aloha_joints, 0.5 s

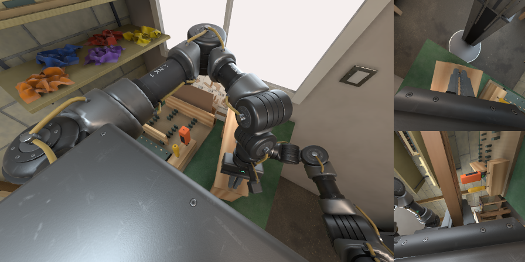R joints 39 15 -43 76 -71 31 109, 446 49 257, -33 95 0, 0 0 -100, 15. L joints 94 1 -95 128 -68 11 57, 266 -4 289, -29 -10 -95, -33 94 0, 7. Torso joints 877. Base. Head 34 55. Camera 110 40 762, 47 32 -82, 56 -83 0
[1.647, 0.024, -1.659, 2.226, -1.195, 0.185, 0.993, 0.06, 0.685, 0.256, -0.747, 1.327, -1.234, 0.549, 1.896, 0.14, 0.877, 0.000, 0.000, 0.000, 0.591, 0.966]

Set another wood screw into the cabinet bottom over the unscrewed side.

[1.646, 0.024, -1.659, 2.227, -1.195, 0.184, 0.994, 0.19, 0.683, 0.257, -0.746, 1.330, -1.231, 0.547, 1.891, 0.00, 0.877, 0.000, 0.000, 0.000, 0.590, 0.966]
